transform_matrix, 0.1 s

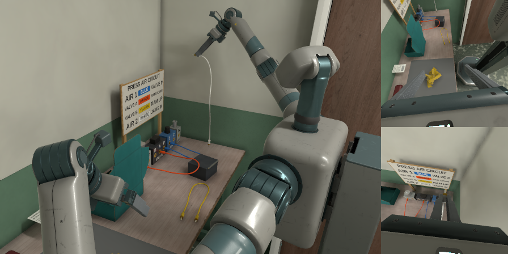R 761 -607 1374, 64 11 -76, 17 -99 0, 12. L 367 386 1186, 16 -62 -77, -97 -26 0, 128. Base. Camera -88 813 1649, 48 -78 -39, -84 -54 5
right matrix: 0.750 0.169 0.639 0.761 0.130 -0.986 0.108 -0.607 0.648 0.002 -0.761 1.374; gripper: 0.012
left matrix: 0.198 -0.966 0.164 0.367 -0.739 -0.257 -0.622 0.386 0.644 0.002 -0.765 1.186; gripper: 0.128
base: 0.000 0.000 0.000

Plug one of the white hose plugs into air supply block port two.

right matrix: 0.751 0.168 0.639 0.761 0.130 -0.986 0.108 -0.607 0.648 0.002 -0.762 1.374; gripper: 0.000
left matrix: 0.197 -0.966 0.165 0.367 -0.739 -0.257 -0.623 0.386 0.644 0.001 -0.765 1.186
